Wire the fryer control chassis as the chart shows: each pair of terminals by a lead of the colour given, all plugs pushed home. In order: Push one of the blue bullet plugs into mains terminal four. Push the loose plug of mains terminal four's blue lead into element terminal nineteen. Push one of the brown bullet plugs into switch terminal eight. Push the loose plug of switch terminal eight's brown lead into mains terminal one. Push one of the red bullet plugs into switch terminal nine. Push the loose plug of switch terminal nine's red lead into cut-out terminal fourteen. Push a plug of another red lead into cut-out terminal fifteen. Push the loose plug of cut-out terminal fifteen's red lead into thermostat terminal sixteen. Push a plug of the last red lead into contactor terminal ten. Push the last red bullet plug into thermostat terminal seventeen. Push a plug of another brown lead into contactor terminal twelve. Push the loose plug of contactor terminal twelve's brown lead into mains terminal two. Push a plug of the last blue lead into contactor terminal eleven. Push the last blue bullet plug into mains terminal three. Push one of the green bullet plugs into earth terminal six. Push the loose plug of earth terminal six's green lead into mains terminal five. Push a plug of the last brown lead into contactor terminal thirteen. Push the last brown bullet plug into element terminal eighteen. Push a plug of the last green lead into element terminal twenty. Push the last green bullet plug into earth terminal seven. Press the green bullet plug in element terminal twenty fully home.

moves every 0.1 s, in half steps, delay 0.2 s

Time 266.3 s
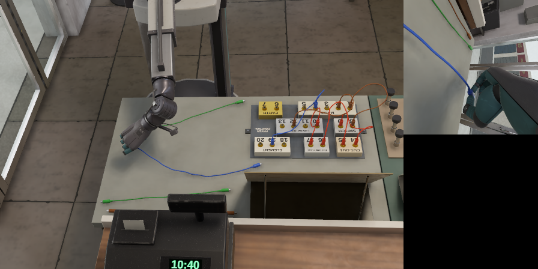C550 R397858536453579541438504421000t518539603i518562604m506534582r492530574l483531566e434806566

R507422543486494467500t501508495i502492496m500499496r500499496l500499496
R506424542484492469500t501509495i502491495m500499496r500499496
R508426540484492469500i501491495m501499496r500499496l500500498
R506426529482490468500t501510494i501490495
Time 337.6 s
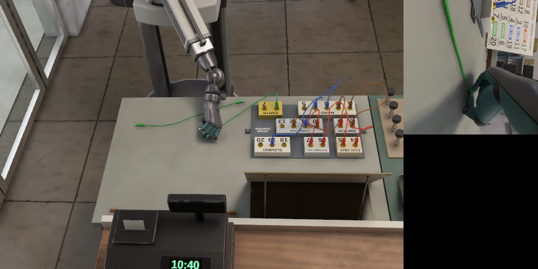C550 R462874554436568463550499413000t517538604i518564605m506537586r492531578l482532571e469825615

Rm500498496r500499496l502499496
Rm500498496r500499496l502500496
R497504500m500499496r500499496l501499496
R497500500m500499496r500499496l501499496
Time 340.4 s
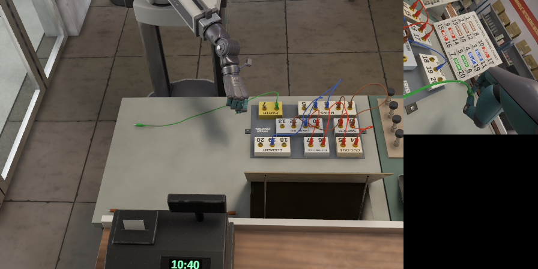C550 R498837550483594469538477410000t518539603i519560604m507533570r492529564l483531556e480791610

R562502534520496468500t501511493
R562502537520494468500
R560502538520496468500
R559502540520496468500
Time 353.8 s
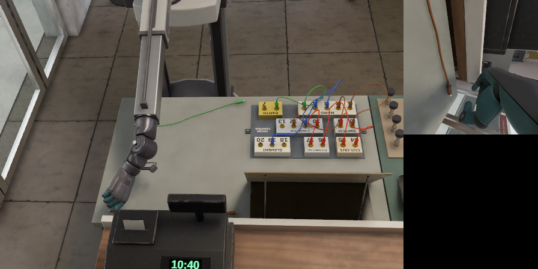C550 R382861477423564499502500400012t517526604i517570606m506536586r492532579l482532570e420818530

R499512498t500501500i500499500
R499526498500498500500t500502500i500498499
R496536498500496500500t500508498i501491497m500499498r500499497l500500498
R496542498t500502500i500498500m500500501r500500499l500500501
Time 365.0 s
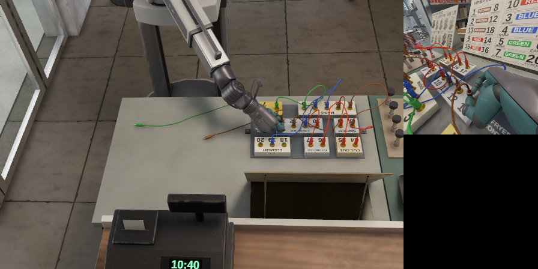C550 R538864556563572529534508406000t519537604i519557602m507533570r492529564l483531556e484820587

R500504500t500502499i500499499r500500499l500500501
R500502500t499499500i500501500r500500501l500500501
R503500500r499500500l501500500
R503498500t499498500i500501500r500500499l501500500
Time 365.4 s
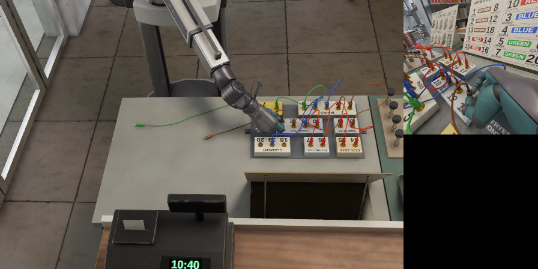C550 R538864556563572529534508406000t520537604i519558603m507533570r492529564l483531556e484820587

Rr500500499
Rt500495500i499504501
Rt499493502i499507502m500502505r500501506l500501504
Rt499496500m500501510l500500505
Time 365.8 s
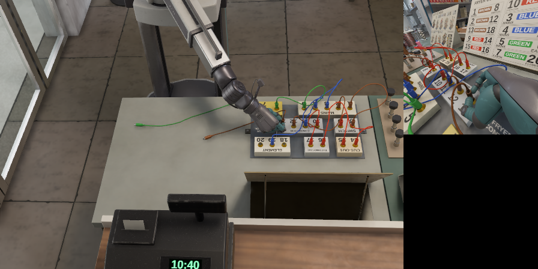C550 R539864556563572529534508406000t519534604i519559603m507533570r492529564l483531556e484820587

Rm500500510r499500504l500500510
R500498500t499505499i500497500m499503512r499502510l499501511
R503496500498500501500t499506499r499502508
R504494499i500496500
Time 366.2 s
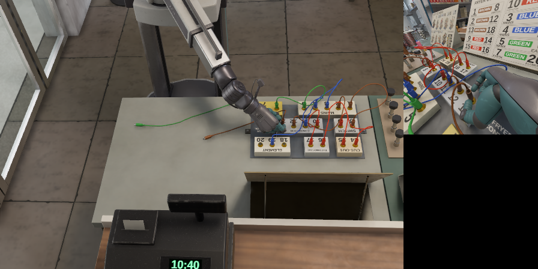C550 R539864556563572529534508406006t518529605i518566604m507533579r492529570l483531562e484820587

Ri501496500
R499500498502500499500t500500501i501496499
R497500500t500496500i500495499
Rt500501499i500497499
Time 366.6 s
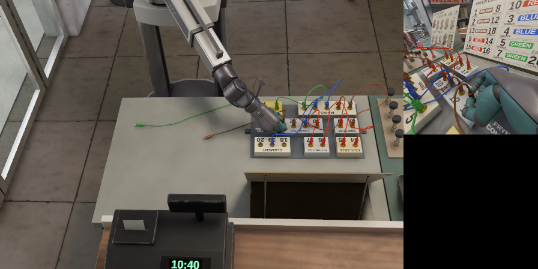C550 R540863556563572529534507406000t517535604i519561604m506536586r491531578l482532570e485819588

Rt502512493i502490493m501498497r500499497l501500498
Rt503521487i504483486m501498496r500499496l502499496
Rt503523485i505480483m500498496r500499496
Ri505481484m500498496r500499496l502500496
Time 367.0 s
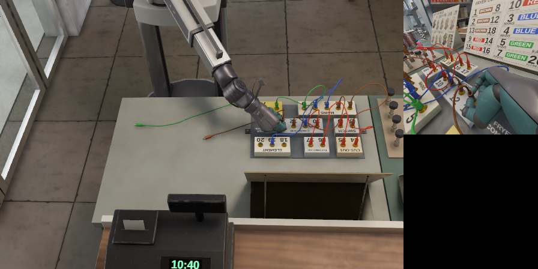C550 R540863556563572529534508406000t518535603i519557603m506536585r491531577l482532569e485819588

R499498498500500497500t503524484i505479483m500498496r500499496l502500496
Rm500499496r500499496l501499496
Rt503523483i505479482m500499496r500499496l500499496
Rm500499496r500499496l500499496
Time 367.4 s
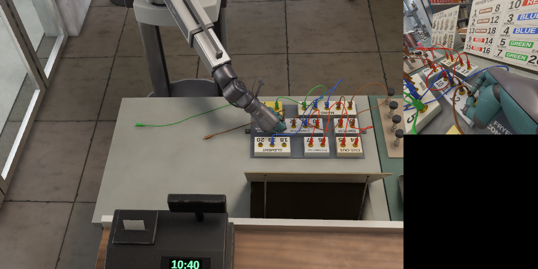C550 R540863556564571529534508406000t517537604i519557603m507533581r492530573l483531564e485819588

Rt503523482m500499496r500499496
Rm500499496r500499496l501501498
R499506496m500499496r500500496
R498516494
R497524497m500500497r500500497
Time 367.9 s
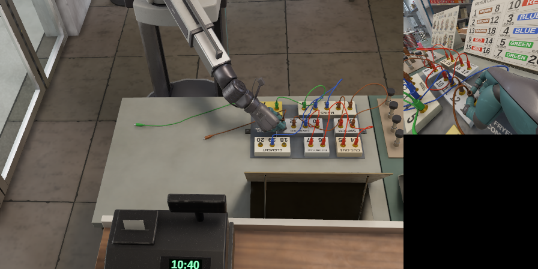C550 R540863556564571529534508406000t518537604i519557603m507532574r492528567l484531558e485819588

R499528498
R500526500
hold
hold
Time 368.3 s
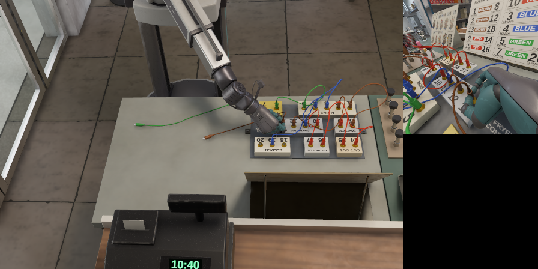C550 R539866556564571529534507406000t521537604i520556602m507532571r492528566l484531557e485821587

R501508502
R500502500
R500500500
hold
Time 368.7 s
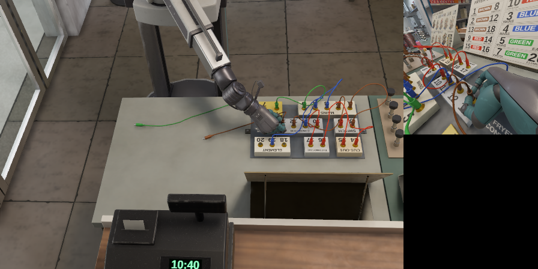C550 R539866556564571529534507406000t521537604i520556602m507532570r492528565l484531557e485821587

hold
R500504500t500519486i503484488l501500500
Rt500507496i501494497r500500499l499500500
Rt500499500i500501500r500500501l500500501
Rr500500501l500500501
R499504498t500499500r500500499l501500500
Rt500499500i499500500r500500499
Rt500496501i500502501
Rt498493500i499507502m500500503r500500503l500499504
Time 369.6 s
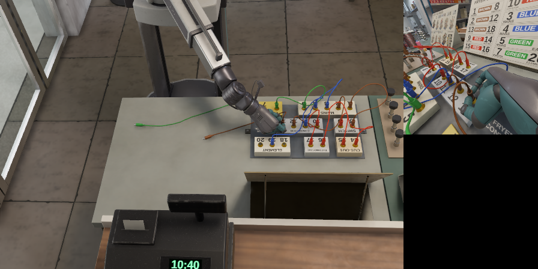C550 R539865556564571529534508406000t521535604i519559602m507532570r492528566l483531557e484821587

Rt496491500i498510503m500501506r500501505l499500508
Rt497496500i498506502m500502509r500501505l499500506
R496496498t498500500i499502501m500502509l499502509
R485482494499502498500t500499499i500502500m500503508r499501503
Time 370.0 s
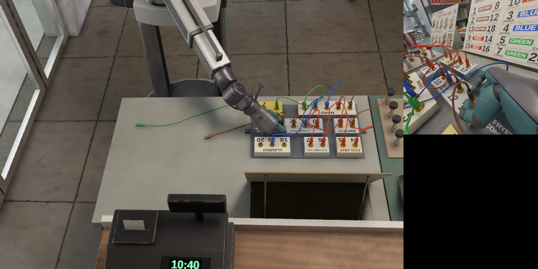C550 R539866556564571529534508406005t519528605i518565604m507532573r492528569l483530560e485821587

R471464490496504498500t500498499m499503506r499501503l500501506
R467442488492506496500m499501503r499501503
R469422487489506496500m500501503r500501503l500501502
R477408491485500504500m500501502l501501502
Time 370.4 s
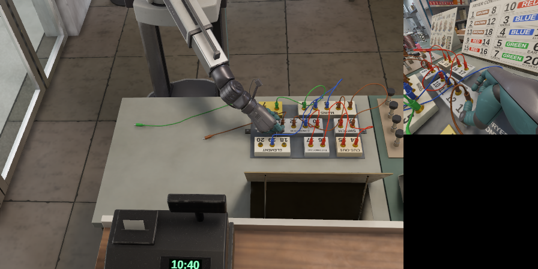C550 R536862555565571527533506406011t518526604i517569605m507535584r492530575l482532568e482818588

R486404496480494517500l501501501
R489408499478492523500
R482418500479494528500
R462448501483498530500
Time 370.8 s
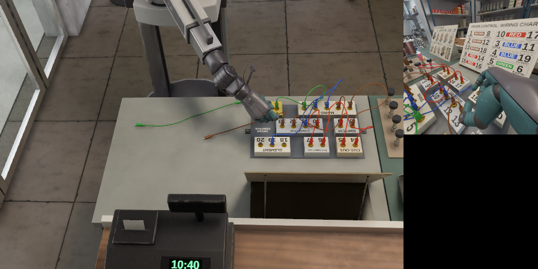C550 R531843553561577518533496406013t518525604i518570605m506536586r492531578l482532570e478802591

R440476500486502533500
R435496500490504535500
R435506500491506536500
R436512501491506536500
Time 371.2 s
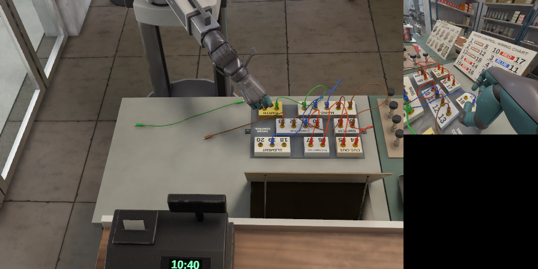C550 R524831553544589509536492407013t518525604i518570605m506536586r492531578l482532570e478787595

R439512501491506536500
R440512500491508536500
R439514501489508537500
R442514502489508537500
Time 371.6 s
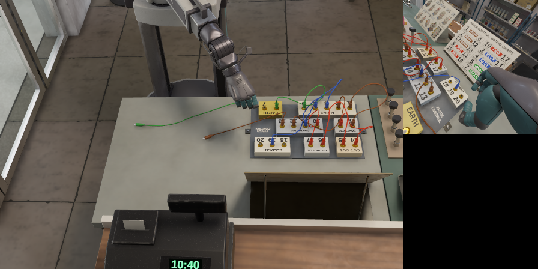C550 R508833553516599500534494406013t518525604i518570605m506536586r492531578l482532570e476783600

R442514502491508536500
R442516502490508535500
R442518502488508536500
R442520502489508537500
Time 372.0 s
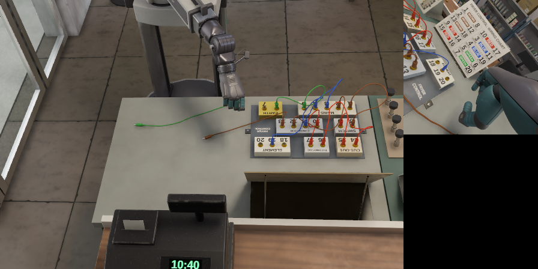C550 R496835553491599492530495405013t518525604i518570605m506536586r492531578l482532570e476784605

R443524500491506536500
R444530502492506538500
R447538502492506538500
R454550501492504538500
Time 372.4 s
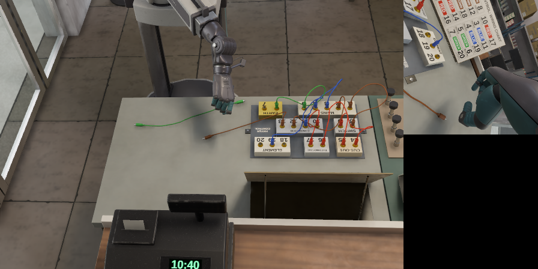C550 R480839553462591485525494403013t518525604i518570605m506536586r492531578l482532570e477789608

R462560501494500536500
R473564499497498534500
R482566500499498530500
R490556500499498521500
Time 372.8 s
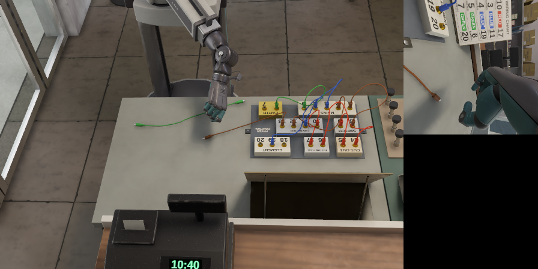C550 R469848553438576481524495403013t518525604i518570605m506536586r492531578l482532570e479802610

R494542499502498512500
R496522498
R497508500503500500500
hold
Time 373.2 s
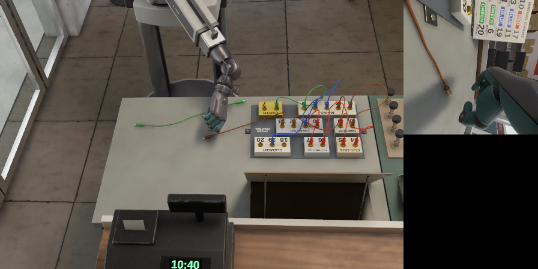C550 R466859553427564479526499404013t518525604i518570605m506536586r492531578l482532570e482815610

R499500498500500500500
hold
hold
R496512495500498500500t500502500i500498500
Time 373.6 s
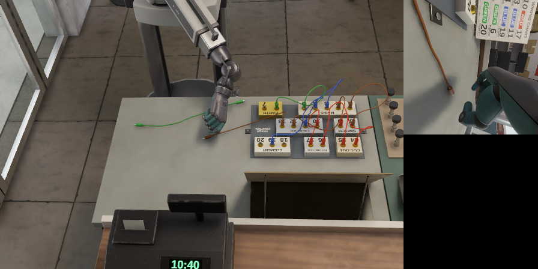C550 R466860554426564480527500404013t518525604i518570605m506536586r492531578l482532570e482816610

R493526495500496500500i500498499
R492538494500494500500t500508498i501491497m500499498r500500497l501500498
R492546494502494499500t500502500i500498500m500500501r499500500l500500501
R496542495502496499500t500505499i501495499m500500499r500500499l501500500
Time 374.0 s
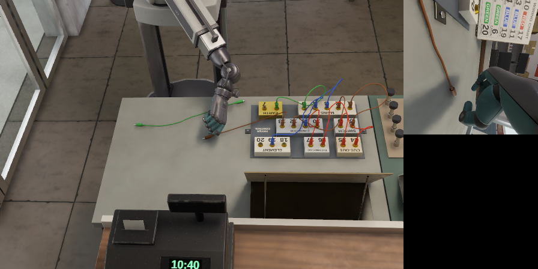C550 R466863553426564478528500404011t518526604i518568605m506536586r492531578l482532570e481818609

R497534497500498500500t500498501i500503501m500501501r500500501l500500502
R499524498500498500500
R497516500i499503501
R497508500
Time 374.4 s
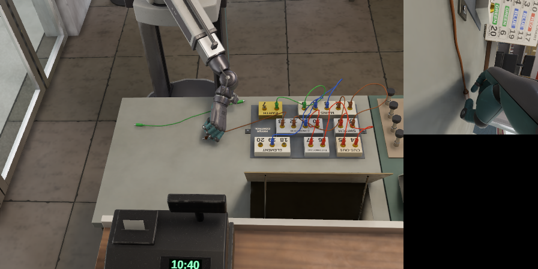C550 R465872552427564476531500405004t518531603i518564604m506536586r492531577l482532570e480826609

hold
hold
R499504498502500499500t500503500i500497500
R499506498500500497500t500504501i500496500
R499506498502500496500
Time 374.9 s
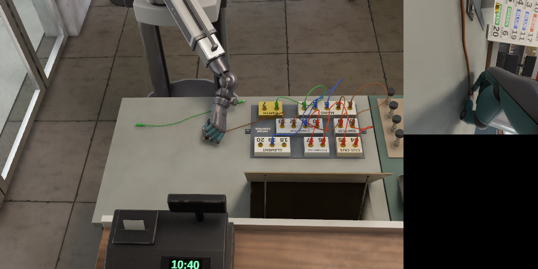C550 R465874552427564476532500405008t517529604i518566605m506537586r492531578l481532571e480827609

Rt501503500i501496499
R497506500503500497500i501495499
Rt501502500
R497506500502500499500t500502500
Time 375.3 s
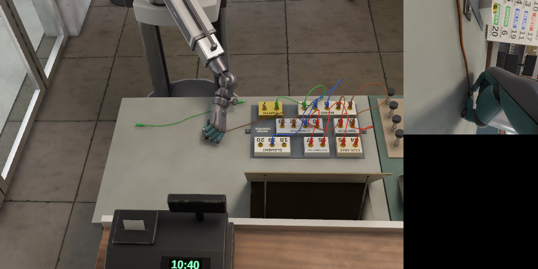C550 R465874552428566476532500405003t517533604i518565605m506537586r492531578l481532571e479827609

R497506500503500497500t500502500i501495499
Rt500502500
Rt500502500
R497508500500500500500t500502500
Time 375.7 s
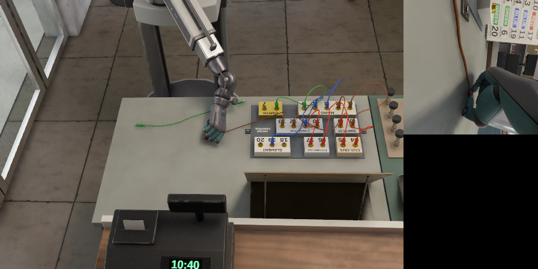C550 R465874552430567477532500405000t517535604i518563605m506537586r492531578l481532571e479826608

Ri501496499
Rt501502500
Rt501498500
Ri500500501
R497506500503500497500t501502498i501496498m500499499r500500499l501500499
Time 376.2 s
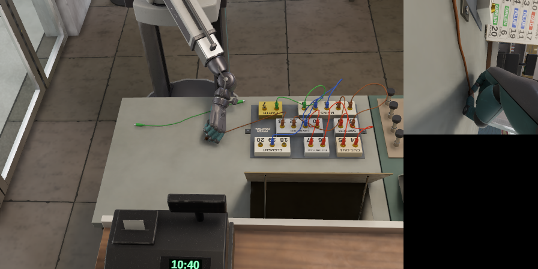C550 R465874552430567476532499405000t517537604i518563604m506537586r492531578l481532571e479826609

Rt501507496i502492496m500498496r500499496l502499496
Rt501511494i502488494m500498496
Ri502490495m500498496r500499496l502499496
Rt501509496m500498496r500499496l502500496
